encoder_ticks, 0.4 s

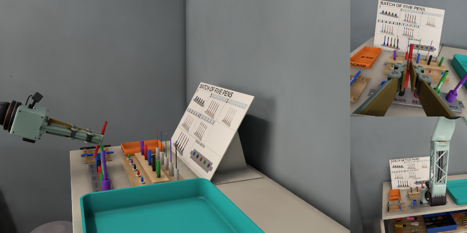R joints 17 54 125 -107 68 -1, 619 -489 932, 2 -93 -37, -100 -2 0, 8. Torso joints 152. Camera -449 -431 1223, 94 -28 -21, -29 -96 -1
2237,2664,3466,825,2824,2035,8,152

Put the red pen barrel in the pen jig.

2218,2776,3480,841,3064,2153,0,152
